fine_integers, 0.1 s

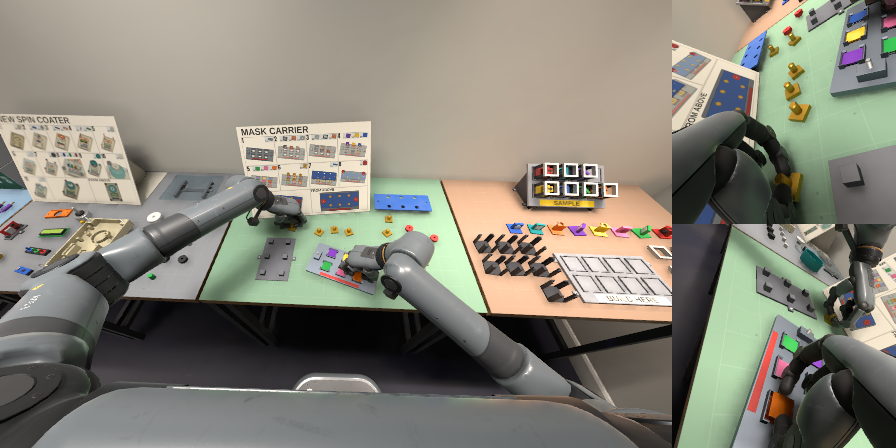R 414 -54 19, 0 0 -100, 50 87 0, 9, tips 16 28 107, 25 63 109, 6 45 64, -13 42 57. L 596 163 9, 0 0 -100, -38 92 -1, 0, tips 17 -34 107, 25 -56 109, 6 -45 64, -13 -42 57. Base. Camera 126 2 618, 62 2 -78, 3 -100 0
41430,-5373,1879,-8104,-30317,-19,938,1637,2802,10748,2539,6282,10928,560,4497,6355,-1349,4212,5668,59610,16313,859,-6091,30781,-71,30,1698,-3385,10680,2481,-5645,10853,560,-4484,6376,-1348,-4212,5705,0,0,0

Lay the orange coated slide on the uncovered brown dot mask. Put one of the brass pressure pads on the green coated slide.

41401,-5390,1450,-8033,-30340,-14,0,1743,3331,10522,2440,5675,10653,560,4453,6380,-1338,4216,5659,59617,16323,818,-6091,30784,-68,0,1832,-3829,10477,2483,-5226,10615,560,-4494,6378,-1331,-4177,5720,0,0,2
